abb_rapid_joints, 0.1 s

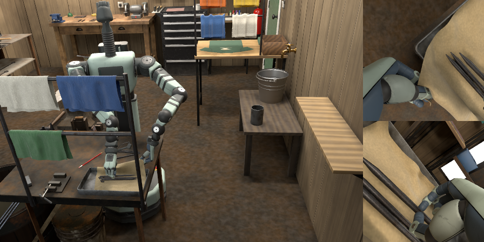R joints 86 -16 44 43 45 14 -11, 645 22 752, 11 -2 -99, 99 -13 11, 0, tips 15 30 90, 16 46 92, 5 38 52, -8 35 47. L joints 60 41 114 76 61 4 22, 566 142 776, 14 -90 -41, -22 -43 88, 0, tips 12 -39 105, 19 -44 106, 3 -38 104, -11 -38 102. Torso joints 691. Base. Camera 1912 309 1724, -88 4 -47, 7 100 -4
T_ROB_R: MoveAbsJ [86.1,-16.3,43.9,42.6,44.6,14.3,-11.2], vmax, fine, tool0;
T_ROB_R: g_MoveTo 0.0;
T_ROB_R: Set_thumb [14.8,29.8,90.4];
T_ROB_R: Set_index [16.2,46.1,92.2];
T_ROB_R: Set_middle [5.5,38.0,52.5];
T_ROB_R: Set_ring [-8.1,35.4,47.3];
T_ROB_L: MoveAbsJ [59.8,40.7,113.9,75.8,60.6,4.1,21.6], vmax, fine, tool0;
T_ROB_L: g_MoveTo 0.0;
T_ROB_L: Set_thumb [11.7,-38.6,104.8];
T_ROB_L: Set_index [18.8,-43.6,106.0];
T_ROB_L: Set_middle [2.8,-38.4,104.5];
T_ROB_L: Set_ring [-10.6,-38.4,102.3];
Set_torso [691.4];
Set_base [0.0,0.0,0.0];

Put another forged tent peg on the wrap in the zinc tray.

T_ROB_R: MoveAbsJ [83.3,-17.6,42.7,38.4,43.4,13.5,-12.2], vmax, fine, tool0;
T_ROB_R: Set_thumb [15.5,34.3,88.5];
T_ROB_R: Set_index [16.7,41.6,89.4];
T_ROB_R: Set_middle [5.5,38.0,52.4];
T_ROB_R: Set_ring [-8.1,35.1,47.6];
T_ROB_L: Set_thumb [16.6,-71.5,87.6];
T_ROB_L: Set_index [14.9,-20.8,94.7];
T_ROB_L: Set_middle [3.9,-30.6,99.5];
T_ROB_L: Set_ring [-10.6,-38.3,102.3];
Set_base [-0.1,0.1,0.0];
